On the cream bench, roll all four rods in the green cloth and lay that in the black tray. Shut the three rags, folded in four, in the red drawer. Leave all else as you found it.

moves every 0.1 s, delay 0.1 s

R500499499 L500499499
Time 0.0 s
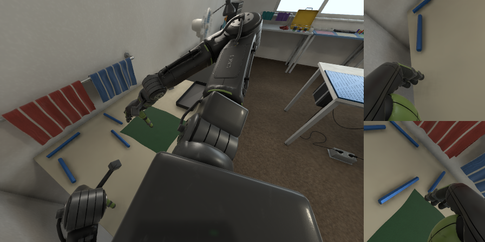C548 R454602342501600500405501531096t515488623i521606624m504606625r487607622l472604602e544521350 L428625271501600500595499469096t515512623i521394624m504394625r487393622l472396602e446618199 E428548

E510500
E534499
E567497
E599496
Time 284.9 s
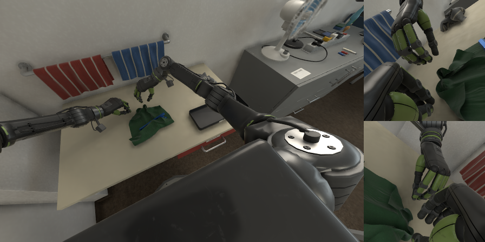C558 R453621363474596490410473466023t515528624i521566625m504566625r488566622l472569609e541585329 L429631350525591533446542427000t515457623i522448626m504450625r488449622l472447609e388548261 E474557

R523493489499513505500 L502487497500503500500
R521496489498511505500 L502489497e499495499
R517498489499509504500 L502490497500502500500e498499498
R513498491499507503500 L500493497
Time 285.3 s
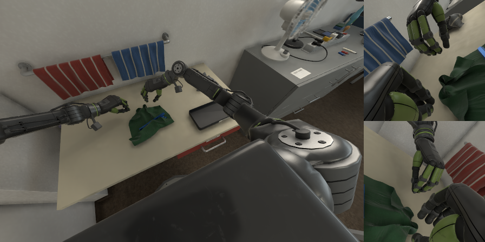C558 R462619360466594494407466483023t515528624i521566625m504566625r488566622l472569609e559592325 L429626349526591533443542429000t515457623i522448626m504450625r488449622l472447609e387545260 E474557

R509499493499505502500 L500495498
R505499496 L500497498
hold
hold
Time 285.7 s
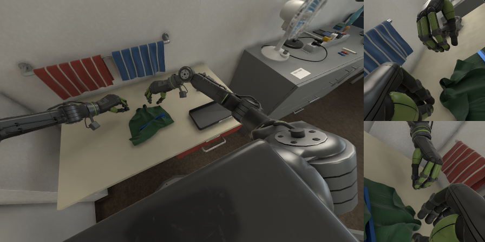C558 R466619357463593496408463491023t515528624i521566625m504566625r488566622l472569609e566594322 L429624348527591532442542430000t515457623i522448626m504450625r488449622l472447609e386544259 E474557

hold
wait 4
R500500499500501501500t500505500i500496500m500495500r500494499l500494500 L502499499
R500502498500503501500 L504499498
R501505498500504502500i500496500m500495500r500494500l500494500 L507500497
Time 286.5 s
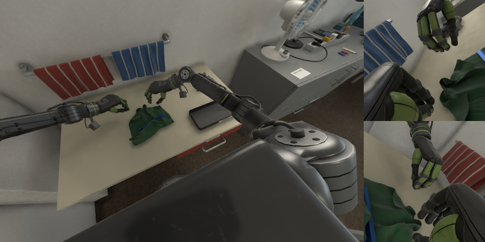C558 R466619357462593496408462492021t515529624i521565625m504565625r488565622l472568609e567594321 L429624348527591532442542430000t515457623i522448626m504450625r488449622l472447609e386544259 E474557

R502507498501505502500t500504500i500495500m500495500r500495500l500494500 L509501497501499500500
R502509498501506502500t500504500i500495500m500495500r500496500l500494500 L510502497501498500500
R501510497500506502500i500495500m500495500r500495500l500494500 L511503496500498500500
R501510497500505502500t500504500i500495500m500494500r500495500l500494500 L510504497
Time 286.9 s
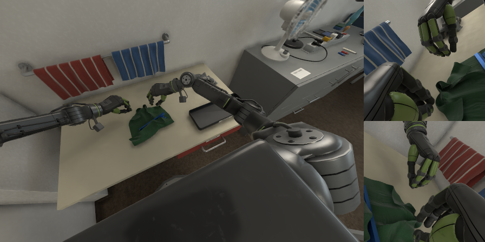C558 R466622356460592500408460498009t515535624i521559625m504558626r488558622l472559609e569597319 L433625347526591533443542429000t515457623i522448626m504450625r488449622l472447609e386547258 E474557

R501510498500503502500t500504500i500495500m500495500r500495500 L510505497500499500500
R501511498500502501500t500504500i500495500m500495500r500496500 L510506497
R500510498500502500500t500504500i500496500 L509507497501499500500
R499510498t500502500i500499500m500499500 L508508498501499500500
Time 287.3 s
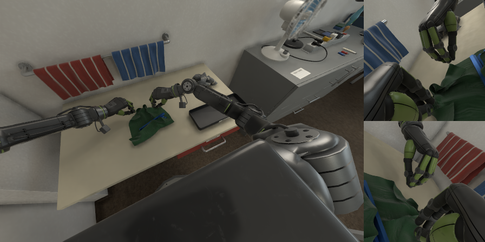C558 R466627356458591502409458503000t515539624i521553626m504552626r488552622l472554610e571600316 L437628346526591533445542428000t515457623i522448626m504450625r488449622l472447609e385551257 E474557

R499510498t500506498i500496499m500498499 L506509498500499500500
R499510498t501514495i499491497m501496498 L504510499
R500510498t502521491i499487495m501494497 L503511500
R500509498t501512496i499492497m500497499 L502510500
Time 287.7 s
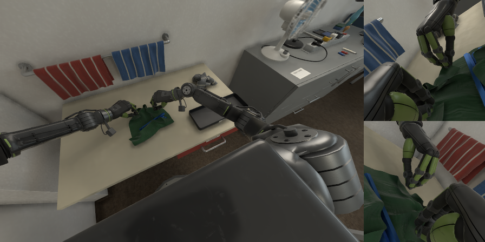C558 R466632356458591502409458504000t515542624i521552626m504550625r488551622l472553609e570601314 L440632346525591534445542428000t515457623i522448626m504450625r488449622l472447609e385556257 E474557

R500508499t501502500i499497499m499500500 L501508499i499503499
R500506499t501508497i498493497m500497499r500496500l500495500 L500505499
R500503499t503517493i498488495m501494498 L500504499m500503499r500504500l500502500
Rt503520491i499486494m501494497 Lt502490497i499508497m500505498l501504500
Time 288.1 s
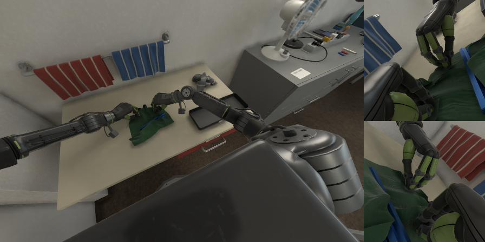C558 R466636355458591502410458504000t515543624i521552626m503549625r488550622l472553610e569603313 L440636346526591534445542428000t515457623i521448626m504450625r488449622l472447609e386560257 E474557

Lt503482493i499512495m500507497
Lt503480492i499513495m500507497
R500500499
Lm501506497
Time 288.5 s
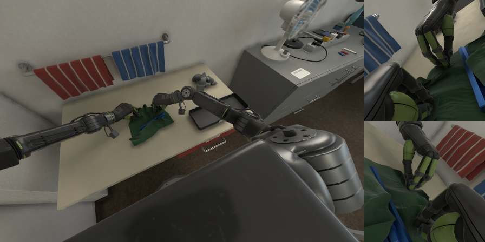C558 R466636355458591502409458504000t515546623i523551626m504548625r488547622l472549610e569603313 L440637346526591534445543428000t515455623i522448626m503452625r488453622l473451609e386560257 E474557

hold
hold
Lm501506497
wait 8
R500500503 L498499500
R500500506 L495499501
R500499511 L493498502
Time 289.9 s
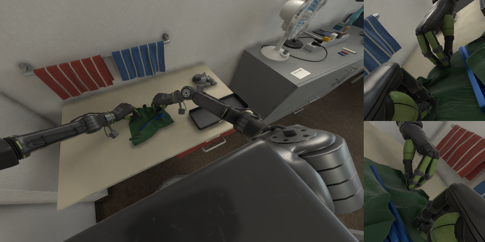C558 R466636356458591502409458504000t515546623i523551626m504548625r488547622l472548610e569603313 L440637346525591534445542428000t515453623i523448626m503453625r488453622l473451609e386560258 E474557

R500499515i497487495 L491499503
R500500518 L488500505
R501500520 L487499506
R503500521m501494497 L487499505
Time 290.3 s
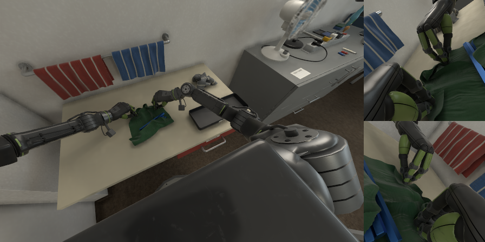C558 R465636362458591502409458504000t515546623i522552626m504548625r488547622l472548610e565602315 L436637348526591534446543428000t515453623i523448626m503453625r488453622l473451609e387558259 E474557

R503500520 L487499505
R503500521 L486499505
R503500521 L486499505t501497499i498505498m501500499r500498500l500499500
R503501519 L488499504t501500500i498503499m500497500r500496500l500496500
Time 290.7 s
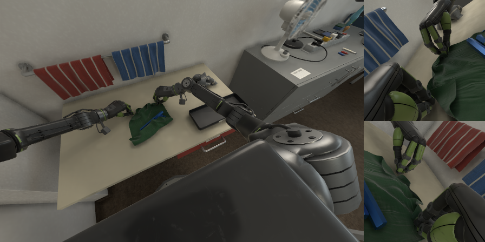C558 R466636371458591502410458504000t515546623i522552626m504548625r488547622l472548610e561600318 L430637351526590534445543428000t515453623i523448626m503453625r488453622l473451609e388557261 E474557

R504501517 L490499503t500503500i499502499m500497500
R503500512t503516493 L492499502t500501500
R502500508i498486494 L495499501t500500499
R502501504 L497499501t500498499i500503499
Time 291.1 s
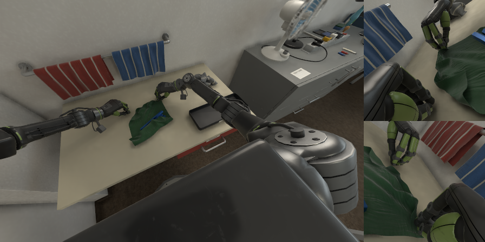C558 R468636378458591502410458504000t515547622i522552626m505548625r488547622l472548610e556598321 L425637352526590534445543428000t515456623i522448626m504451625r488449622l473448609e389556262 E474557

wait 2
L501499499m500501500
Li499503499
hold
L502495499
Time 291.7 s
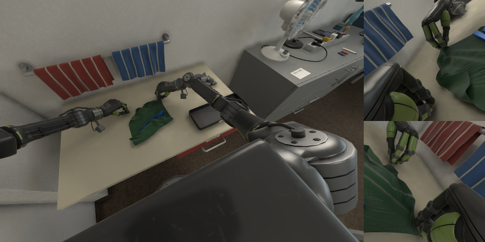C558 R468637379457590502410457504000t515547622i523552626m505548625r488547622l472548610e555597321 L424637353525590534445543428000t515456623i522448626m503451625r488449622l473447609e390556263 E474557

L505490498
L509485496t500499500
L513483495
L521487493
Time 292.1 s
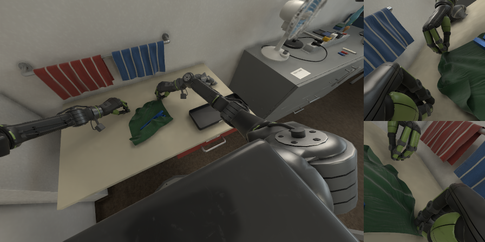C558 R468637379457590502410457504000t515547622i523552626m505548625r488547622l472548609e555597321 L427632352525590534446543428000t514457623i522448626m503451625r488449622l473447609e388553261 E474557

L527493491
L529497489
L528500490
L518509493
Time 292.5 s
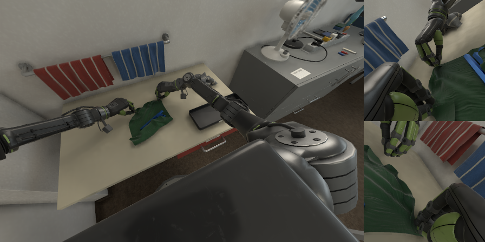C558 R468637379457590502410457504000t515547622i523552626m505548625r488547622l472548610e555597321 L438630348525591534445542428000t514457623i522448626m503451625r488449622l473447609e386553259 E474557

L507518497500499500500
L502518499
L500512500500500500500
L500505500m501503499r500504500l500503500
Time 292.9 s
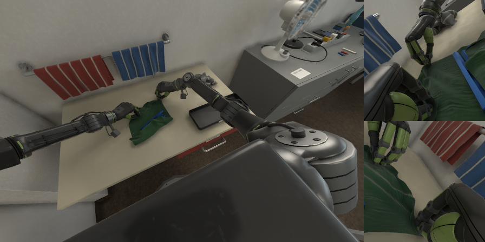C558 R468637379458591502410457504000t515547622i523552626m505548625r488547622l472548610e555597321 L441636347525591534446542427000t514457623i522448626m503451625r488449622l473447609e387561258 E474557

Lt501491497i499507498m501505499l500504500
Lt502484493i498512495m501507497
Lt502482492i498513495m501507497
hold
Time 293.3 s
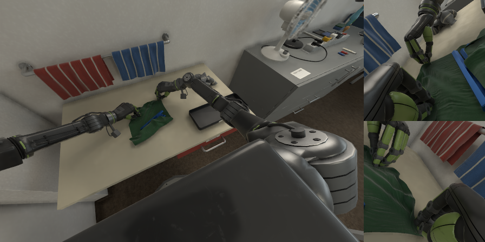C558 R468637379458590502410457504000t515547622i523552626m505548625r488547622l472548610e555597322 L441637347525591534446542427000t514455623i522449626m504452625r488453622l473451609e387562258 E474557

Lt503482493i498513495
L499500499
L496500499
L492500499i499514494
L489500499
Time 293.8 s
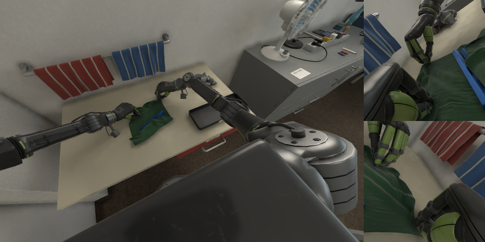C558 R468637379457590502410457504000t515547622i523552626m505548625r488547622l472548610e555597321 L441637347525591534446542427000t515454623i521447626m505452626r488453622l473451609e387561258 E474557

L487500499
L485500500
L485500500
L485500500
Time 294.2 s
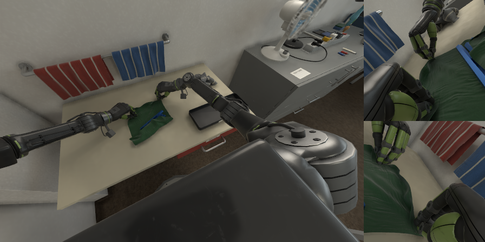C558 R468637379457590502410457504000t515547622i523552626m505548625r488547622l472548610e555597321 L435637347525591534446542427000t515453623i522448626m505452626r488453622l473451609e386559258 E474557

L484500499
L485500499
R501500500 L486500499
L488500499
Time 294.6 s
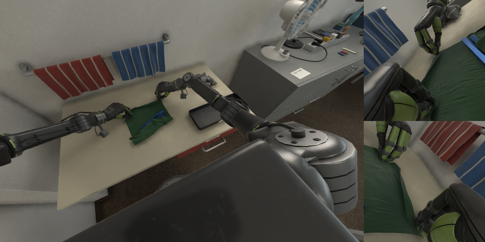C558 R468637379457590502410457504000t515547622i523552626m505548625r488547622l472548610e555597321 L429637347525591534446543427000t515453623i522448626m505451626r488453622l473451609e386557258 E474557

L490500499
L494500499
hold
hold
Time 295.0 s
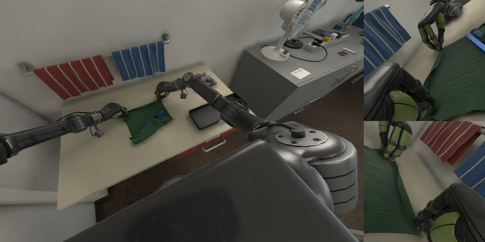C558 R468637379458591502410458504000t515547622i523552626m505548625r488547622l472548610e555597321 L425637347525591534446542427000t515453623i522447626m505451626r488453622l473451609e386557257 E474557

hold
hold
hold
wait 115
L497500504
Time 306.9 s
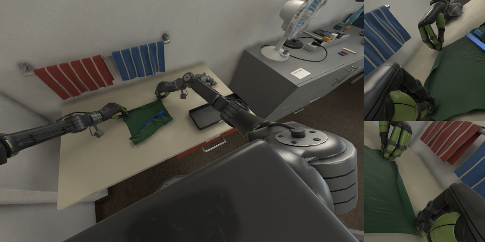C558 R468637379458591502410458504000t515547622i523552626m505548625r488547622l472548610e555597321 L424637347525591534446542427000t515453623i522447626m505451626r488453622l473451609e386556257 E474557

L494500507
L492500509
L493500508
L496500505
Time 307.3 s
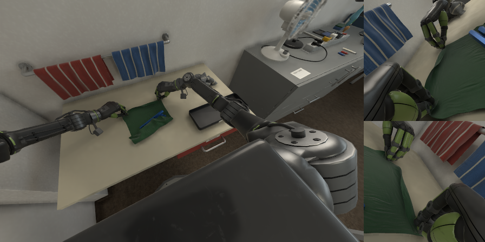C558 R468637379458591502410458504000t515547622i523552626m505548625r488547622l472548610e555597321 L422637350525591534446542427000t515453623i522447626m505451626r488453622l473451609e387556260 E474557

hold
hold
hold
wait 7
L501494500499501501500
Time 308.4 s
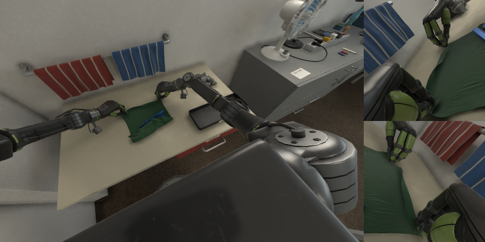C558 R468637379458591502410458504000t515547622i523552626m505548625r488547622l472548610e555597321 L421637351525591534446542427000t515453623i522447626m505451626r488453622l473451609e388557261 E474557

L503486500498502501500
L509478501498504502500e502482506
L515474502497507503500e505479509
L526479503495510504500e512480516
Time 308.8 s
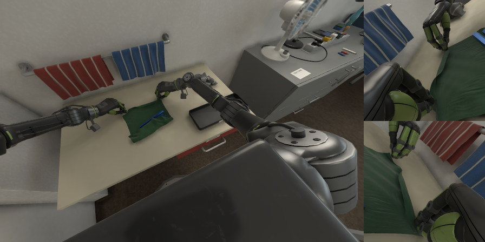C558 R468637379458591502410458504000t515547622i523552626m505548625r488547622l472548610e556597321 L423632351524592531443540428000t515453623i522447626m505452626r488453622l473451609e388551261 E474557

L537487504494511505500e518484520
L543492504495511505500t501495498i499507497m499501498r500496500l500498500e521489522
L543495503496511504500t500499499i499505498m499499499l500496500e522493521
L543497503496510504500t500503500i500503499m499498499e524495521
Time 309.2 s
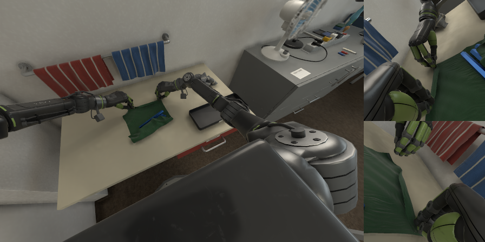C558 R468636379458591502410457504000t515548622i523552626m505547625r488547622l472548609e555597321 L436626353522595521430530436000t515453623i522447626m505451626r488453622l473451609e395544269 E474557

L543497504497509504500
L542503504498508503500t500501500
L540508504498507503500e523511516
L532515503499505502500e517520512
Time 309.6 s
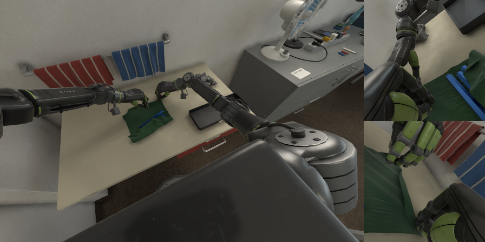C558 R468637379458591502410458504000t515548622i523552626m505547625r488547622l472548610e555597321 L455626354519597513420523445000t515455623i522447626m504450625r488449622l473447609e406542278 E474557

L522519501500503501500e512524507
L512519499e506524503
L504514499500500500500e503519501
L500507499e501512500
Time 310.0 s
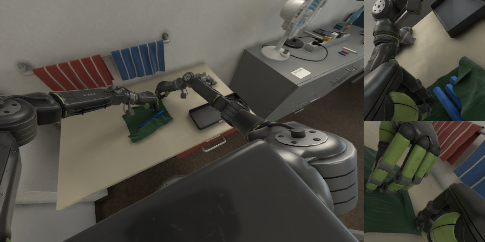C558 R468636379458591502410457504000t515548622i523552626m505547625r488547622l472548610e555597321 L466633355518598511416521449000t515455623i522447626m504450625r488449622l473447609e411550281 E474557

hold
Lt500500499m500501500
hold
hold
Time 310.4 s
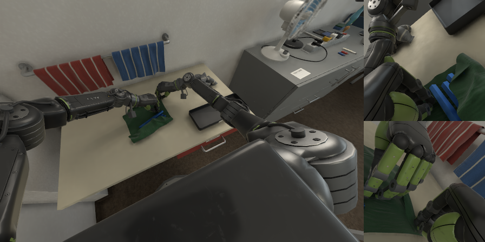C558 R468637379458591502410458504000t515548622i523552626m505547625r488547622l472548610e555597321 L466636355518598511416521449000t515455623i522447626m504450625r488449622l473447609e411554281 E474557

L500499497
L501499496
L502499494500501500500
L503499492
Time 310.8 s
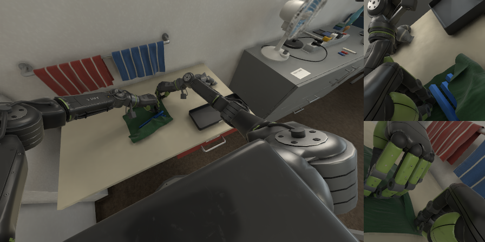C558 R468637379458591502410457504000t515548622i523552626m505547624r488547622l472548610e555597321 L466636354518598511416521449000t515456622i522448626m504451625r488449622l473447609e411553281 E474557

L504499491
L504499490500501500500
L504499489
L504499489500501500500
